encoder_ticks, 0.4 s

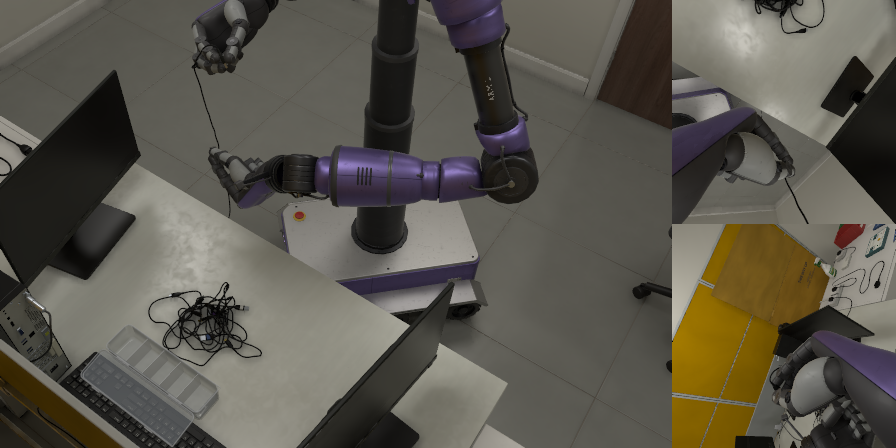R joints 5 16 -54 126 2 -36 119, 480 205 1267, 3 100 5, 94 -1 -35, 1, tips 27 66 217, 41 94 220, 11 93 218, -18 74 98, -39 73 89. L joints -22 24 -8 114 59 -48 119, 528 204 951, 53 -85 -1, -7 -5 100, 0, tips 26 -72 219, 31 -93 220, 11 -79 110, -18 -75 98, -39 -74 89. Torso joints 765. Camera 471 1529 2286, -12 -62 -78, -98 17 2
2105,2227,1436,3486,2071,1637,3404,1,27,66,217,41,94,220,11,93,218,-18,74,98,-39,73,89,1793,2323,1954,3342,2723,1505,3399,0,26,-72,219,31,-93,220,11,-79,110,-18,-75,98,-39,-74,89,765

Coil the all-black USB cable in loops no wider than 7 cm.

2066,2231,1442,3433,1962,1823,3334,0,29,93,208,39,80,215,10,84,213,-18,75,98,-38,73,89,1792,2325,1956,3353,2720,1499,3408,0,29,-104,207,34,-67,209,11,-78,110,-18,-75,98,-37,-73,89,766
